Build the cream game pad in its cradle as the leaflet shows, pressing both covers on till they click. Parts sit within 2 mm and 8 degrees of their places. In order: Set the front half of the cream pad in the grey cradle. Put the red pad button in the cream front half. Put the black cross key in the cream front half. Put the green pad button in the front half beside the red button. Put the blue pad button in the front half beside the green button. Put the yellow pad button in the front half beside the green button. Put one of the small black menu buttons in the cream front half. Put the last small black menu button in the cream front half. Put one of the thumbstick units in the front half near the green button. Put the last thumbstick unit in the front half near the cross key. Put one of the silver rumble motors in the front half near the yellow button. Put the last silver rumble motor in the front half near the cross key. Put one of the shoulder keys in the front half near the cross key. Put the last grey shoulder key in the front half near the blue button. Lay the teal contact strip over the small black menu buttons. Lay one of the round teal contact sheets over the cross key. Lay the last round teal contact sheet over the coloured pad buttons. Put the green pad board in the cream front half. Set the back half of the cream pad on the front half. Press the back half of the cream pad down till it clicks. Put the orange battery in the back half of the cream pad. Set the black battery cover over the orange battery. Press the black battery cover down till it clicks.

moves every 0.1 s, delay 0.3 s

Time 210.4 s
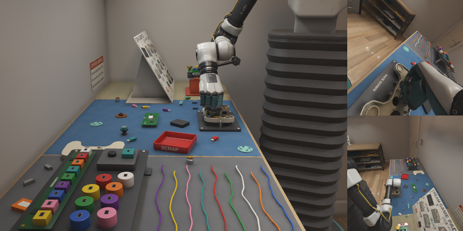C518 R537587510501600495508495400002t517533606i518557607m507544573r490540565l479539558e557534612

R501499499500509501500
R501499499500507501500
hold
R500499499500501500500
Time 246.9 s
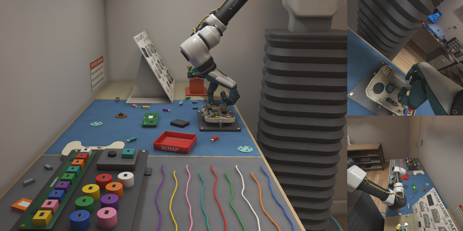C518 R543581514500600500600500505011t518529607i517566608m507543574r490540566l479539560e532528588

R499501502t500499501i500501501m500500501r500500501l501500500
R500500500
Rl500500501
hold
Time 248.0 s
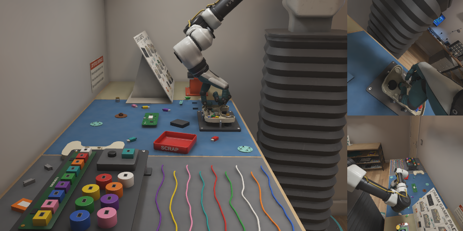C518 R538583521500600500600500510009t518530607i518564608m506543574r490540566l478539560e528523592

hold
R501503498500499499500
R501507498
R501508498
R501505499
R501502499
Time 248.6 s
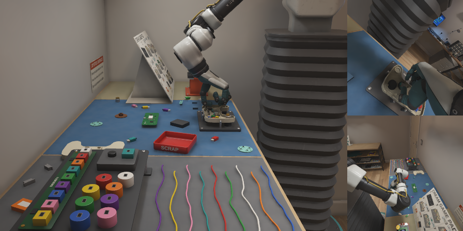C518 R538584521500600500599500510009t518530607i518564608m506543574r490540566l478539560e529524591

R501501500
hold
hold
Rt500505500i500496501
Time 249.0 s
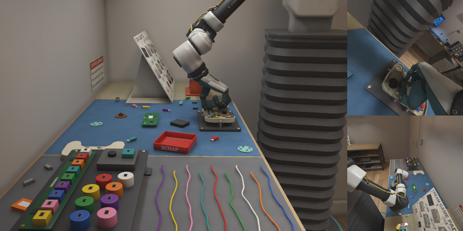C518 R538586520501600500599499511009t518530607i518564608m506543574r490540566l478539560e531527590

hold
Ri500496500
Ri500495500
Rt500501500
Rt500498500i500496501
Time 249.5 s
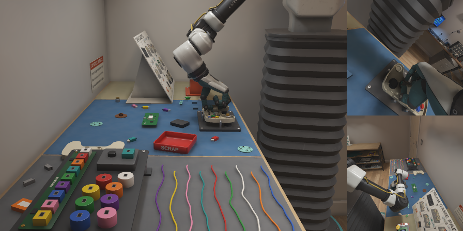C518 R538586520501600499599499511004t518533606i518561608m506543574r490540566l478539560e531527590

Rt500499499i500499500m500500499r500500499l501500499
Rm500500497r500500497l501500498
Rt500502499i500499499l501500497
R501498500m500500497r500500497
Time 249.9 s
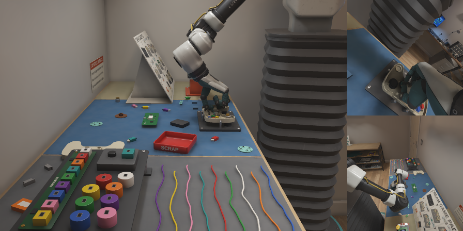C518 R538586520501600499599499511002t517534607i518558608m506543574r490540566l478539560e531527590

R501498500501502500500r500501498l500501498
R501498500501505500500
R501499499500508500500
R501498499500509500500m500500499
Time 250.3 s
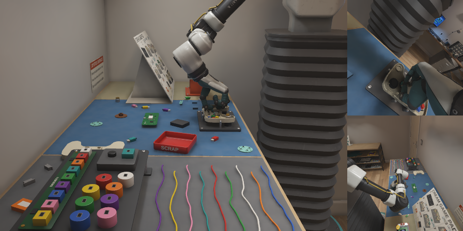C518 R538587520501600500599499511002t517534606i518558608m506543571r490540563l479539557e531527590

R501498499500507500500
R501498500500504500500
R501500500
hold
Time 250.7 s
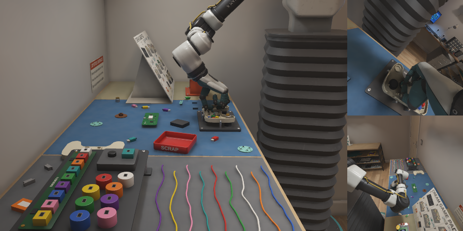C518 R538587520501600500600499502002t517534606i518558608m506543570r490541562l479540556e529525592

hold
hold
Rt500501500i500499500
Rt500500499i500499500
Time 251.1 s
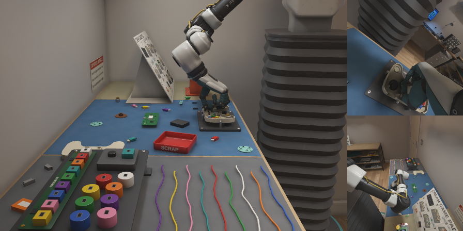C518 R538587521501600500600499498002t517534606i518558608m507543569r490541562l479540556e528524593

Rt500498500i500502500
Rt500495501i499505500
Rt500496500
hold
Ri500503500
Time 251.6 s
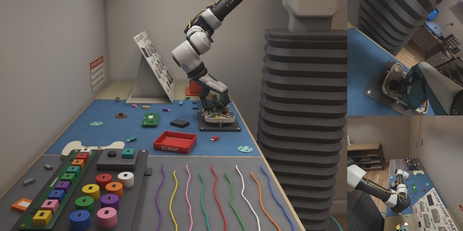C518 R538587521501600500600499498003t517533606i518558607m507543569r490541562l479540556e528524593

Ri500502500
Rt500499501
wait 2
R500491496
R499483491i500499501
R496480477i500500501m500500501r500500501l500500501
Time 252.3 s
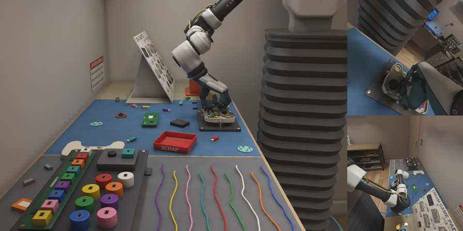C518 R538587520501600500600499498009t517530606i518563607m506543569r490541562l479540556e528524593

R495484464t500501500m500500503r500500502l500500502
R494491455i500501500m500500504l500499502
R494496455r500500502l500499502
R495499461r500500502
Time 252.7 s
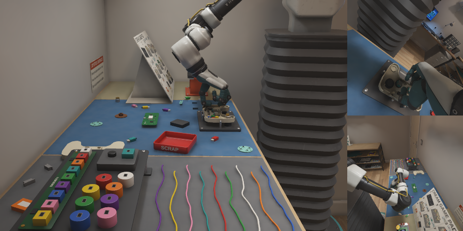C518 R537582517501600500600499498009t517529607i518563608m506543570r490541562l479540556e527523590

R496500469m500500501
R498501479l501500501
R499501487
R500502493
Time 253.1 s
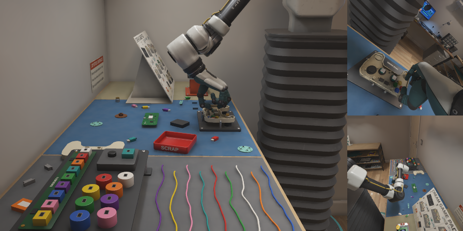C518 R534580500501600500600499498009t517530607i518564608m506543573r490541565l478539559e536532571

R500502497
hold
hold
hold
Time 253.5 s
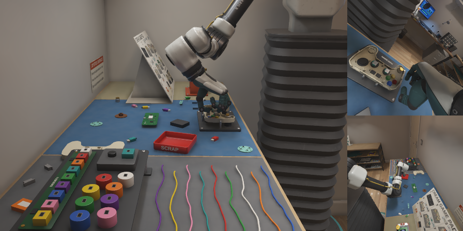C518 R533581494501600500600499498009t517530607i518564608m506543574r490541566l479539560e539533563

hold
hold
R501498501
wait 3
B502501497
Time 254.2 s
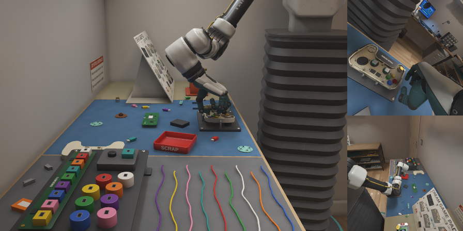C518 R533582494501600500600499498009t517530607i518564608m506543574r490541566l479539560e540533562

B507503487
B515506472
B523509456
B529511444
B534513434
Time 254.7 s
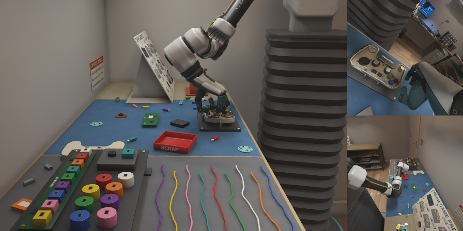C518 R531581495501600500600499496009t517530607i518564608m506543574r490541566l479539560e540533563

B538514428
R500499501 B540515424
B540514424
B538514427
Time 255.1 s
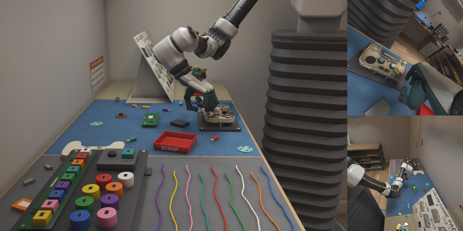C518 R522582499501600500598499479009t517530607i518564608m506543574r490541566l479539560e541534565

B535513434
B529511444
B523508456
B515506470
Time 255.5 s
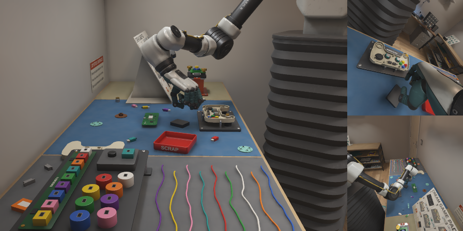C518 R511582507501600500591499459009t517530607i518564608m506543574r490541566l479539560e544533568

B507503485
hold
hold
hold
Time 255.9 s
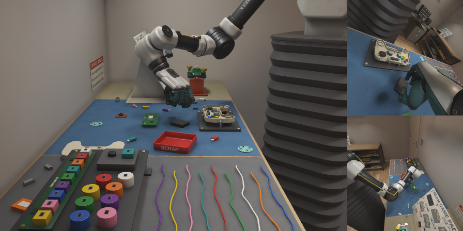C518 R506582512501600500586499449009t517530607i518564608m506543574r490541566l479539560e546533569

hold
hold
R501498499
hold
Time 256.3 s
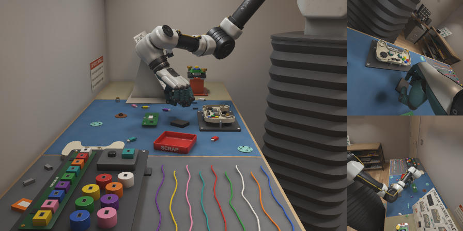C518 R506582513501600500586499449009t517530607i518564608m506543574r490541566l479539560e546533569

Re497503504
Re496507505
Re494511507
R500497500e492512508
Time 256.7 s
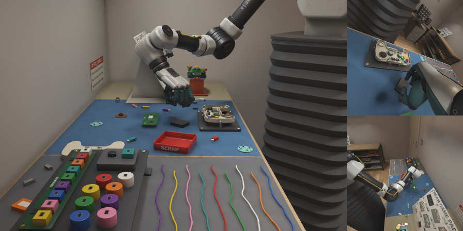C518 R506581513501600500586499449009t517530607i518564608m506543574r490541566l479539560e546533569

Re491513509
Re490514509
Re490513510
Re489513510
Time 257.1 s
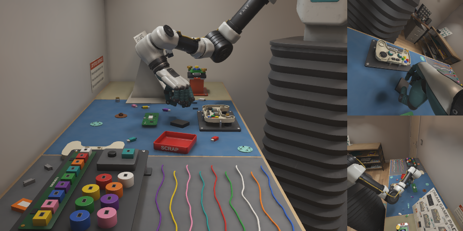C518 R506582513501600500586499449009t517530607i518564608m506543574r490541566l479539560e544537571

Re489512510
Re489511509
Re490509508
R501498500e491508507
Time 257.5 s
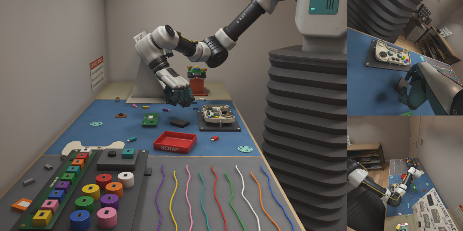C518 R506582513501600500586499449009t517530607i518564608m506543574r490541566l479539560e541543575

Re493506506
R501499500e494505505
R501499499e496503503
hold
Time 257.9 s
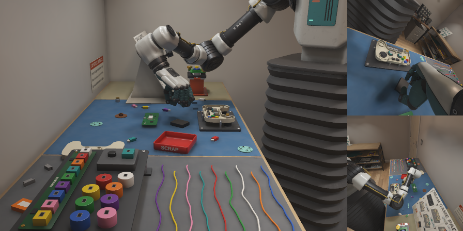C518 R506581513501600500586499449009t517530607i518564608m506543574r490541566l479539560e537547578

hold
hold
hold
hold
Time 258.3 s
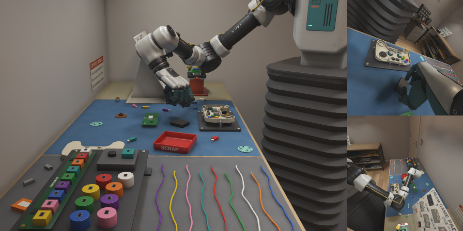C518 R506581513501600500586499449009t517530607i518564608m506543574r490541566l479539560e535549579

R490500506501508500500
R477500511501517499500
R467500516501527499500
R465500516501532498500
R466500516502534498500
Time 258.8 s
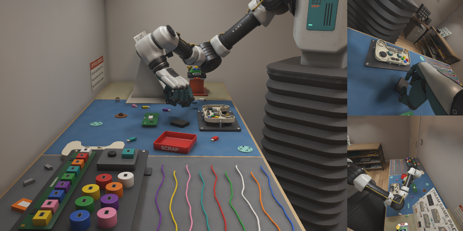C518 R505582513501600500585499447009t517530607i518564608m506543574r490541566l479539560e535548579

R468499515503535499500
R470499513503535500500
R472499512503535500500
R473500512503535499500
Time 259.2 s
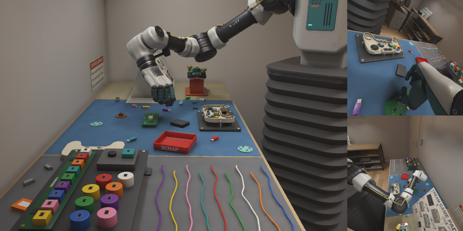C518 R493582519504600501562498422009t517530607i518564608m506543574r490541566l479539560e532538590

R475500512504535499500
R476499512504535500500
R477499512504535500500
R478499513504535501500
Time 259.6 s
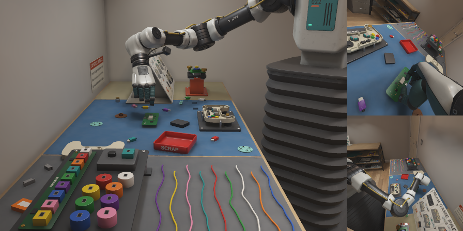C518 R480582525507600503514502401009t517530607i518564608m506543574r490541566l479539560e531529598

R479500514505535500500
R480499515505535500500
R481499517505535500500
R483499518506535501500
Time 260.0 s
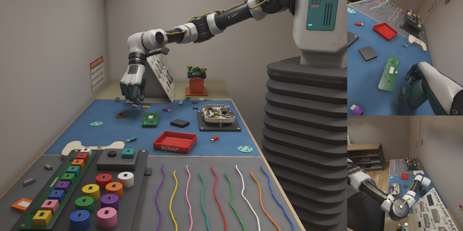C518 R472583529509599504473507404009t517530607i518564608m506543574r490541566l479539560e532522604

R484499520506535501500
R486500520506535501500
R487500522507535501500
R489500523507535501500
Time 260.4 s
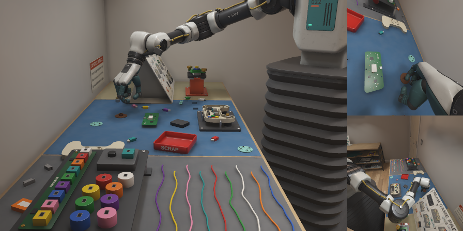C518 R464583536512599506433513427009t517530607i518564608m506543574r490541566l479539560e533521605

R490499524508535501500
R491499526508535501500
R492499526508535502500
R492500527508534502500
